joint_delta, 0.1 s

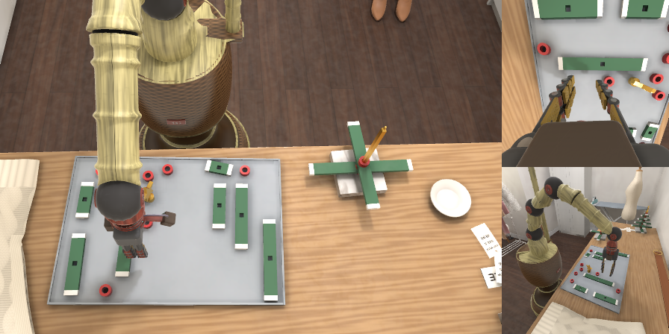R joints 2 20 26 78 -6 55 90, 667 -44 80, 0 -8 -100, -100 -3 0, 46. Torso joints 144. Base. Camera 955 174 1080, -43 5 -90, 3 100 4

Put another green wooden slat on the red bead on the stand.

R529523494476522510558500 B500500500
